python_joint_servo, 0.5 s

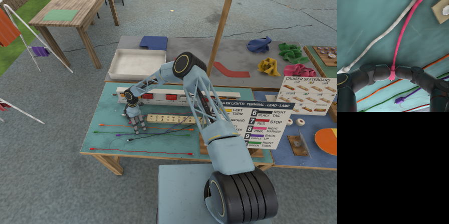R joints -7 84 43 78 -46 41 -163, 622 463 854, -22 19 -96, -76 -65 5, 6, tips 0 -16 156, 30 122 159, 0 14 159, -30 117 164. Torso joints 770. Base. Head -2 57. Camera 10 201 1909, 55 -2 -83, -3 -100 0
arm.servo_j([-0.130, 1.473, 0.745, 1.356, -0.804, 0.723, -2.845])
arm.gripper.move(0.006)
arm.move_thumb(0.000, -0.016, 0.156)
arm.move_index(0.030, 0.122, 0.159)
arm.move_middle(0.000, 0.014, 0.159)
arm.move_ring(-0.030, 0.117, 0.164)
torso.move(0.770)
base.move(0.000, 0.000, 0.000)
head.move(-0.027, 0.988)

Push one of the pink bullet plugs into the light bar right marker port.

arm.servo_j([-0.130, 1.471, 0.745, 1.356, -0.802, 0.728, -2.844])
arm.gripper.move(0.000)
arm.move_thumb(0.000, -0.014, 0.155)
arm.move_index(0.030, 0.119, 0.162)
arm.move_middle(0.000, 0.010, 0.157)
arm.move_ring(-0.030, 0.111, 0.168)
head.move(-0.029, 0.987)
